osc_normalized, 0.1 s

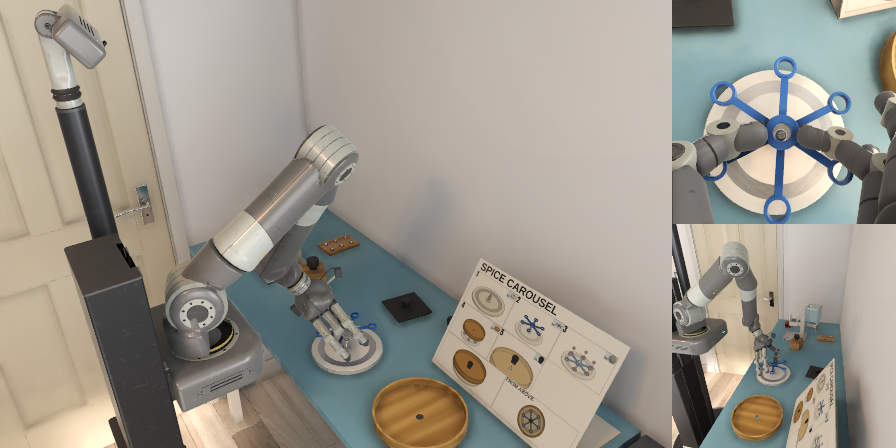R 453 73 78, 53 -29 -79, -36 -93 10, 26, tips 0 -27 159, 30 94 176, 0 22 160, -30 94 176. Camera -187 -1024 1073, 44 76 -47, 85 -52 -5

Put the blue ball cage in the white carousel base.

[-0.002, -0.002, -0.010, 0.010, 0.001, -0.007, 0.85, 0.000, 0.000, 0.000, 0.000, 0.000, 0.000, 0.000, 0.000, 0.000, 0.000, 0.000, 0.000]
